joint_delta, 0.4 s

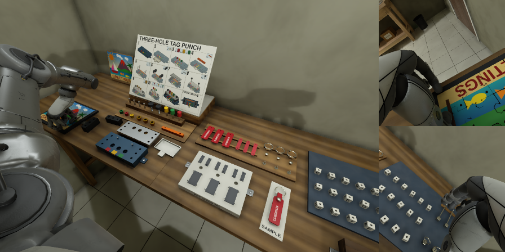R joints 48 116 -52 118 -79 42 -165, 479 -427 1049, 0 0 -100, 99 14 0, 104, tips 9 -10 133, 25 112 135, 7 113 135, -11 113 131. L joints 72 81 -119 53 115 -90 161, 380 820 860, -1 7 -100, 100 6 -1, 21, tips 15 -24 123, 18 -75 124, 7 -49 68, -11 -47 60. Torso joints 678. Base. Head 28 42. Camera 128 40 1383, 66 35 -67, 47 -88 0

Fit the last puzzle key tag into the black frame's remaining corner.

Rt500500500i500500500r500500500 L499500500499500500500504t500502500i499496500m500500507r500502507 B500500500
